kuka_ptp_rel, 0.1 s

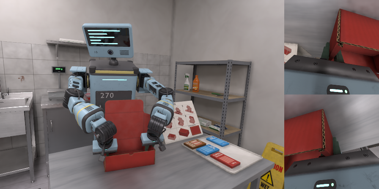R joints 94 5 -105 41 111 -95 -145, 505 -99 28, -49 -1 -87, 0 -100 1, 9. L joints 94 13 -99 50 107 -98 -143, 500 138 43, -50 0 -86, 1 -100 -1, 15. Torso joints 481. Base. Camera 1286 -147 480, -94 29 -16, 29 96 3

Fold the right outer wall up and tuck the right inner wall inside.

R: PTP_REL {A1 -0.02, A2 0.02, A3 0.00, A4 -0.04, A5 0.00, A6 0.00, A7 -0.07}
R: GRIP(5.4)
L: PTP_REL {A1 -0.03, A2 -0.27, A3 -0.04, A4 -0.40, A5 -0.06, A6 -0.16, A7 -0.25}
L: GRIP(7.2)
